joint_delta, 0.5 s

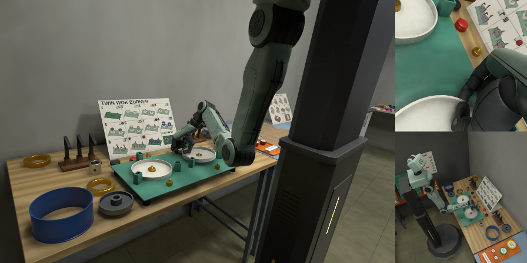R joints 22 5 105 26 -95 -57, 516 -77 44, -10 -9 -99, 75 65 -14, 0, tips 22 48 127, 25 64 130, 8 54 76, -13 52 68. Torso joints 675. Base. Camera -289 588 503, 70 -65 -30, -65 -75 10

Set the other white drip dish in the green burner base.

R498497491495510496500t505520488i504479485m500500500r500499500 B500500500
